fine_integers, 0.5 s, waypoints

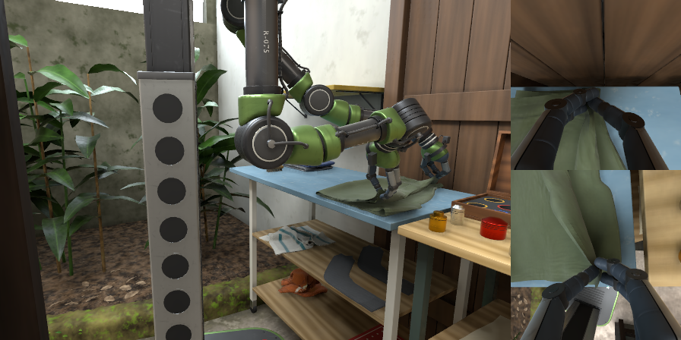R 440 -69 861, 22 25 -94, 34 -93 -16, 0, tips 0 -4 145, 12 7 148, -12 12 144. L 802 151 851, 50 29 -82, 29 -94 -16, 0, tips 0 -3 143, 12 -4 146, -12 -18 145. Base. Camera -42 -828 1073, 16 97 -18, 99 -17 0
43981,-6917,86134,-28653,-4735,-3858,0,0,-400,14466,1151,652,14753,-1151,1170,14415,80216,15124,85121,-27632,-3446,-8174,0,0,-298,14288,1152,-408,14635,-1152,-1825,14473,0,0,0

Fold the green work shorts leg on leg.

45130,-9805,83692,-28422,-4587,-3221,0,0,1889,13066,1151,-1653,13559,-1152,-156,13857,80555,14441,83866,-27384,-3218,-7773,0,0,-966,13930,1151,530,14178,-1152,-1559,14397,-11,44,0
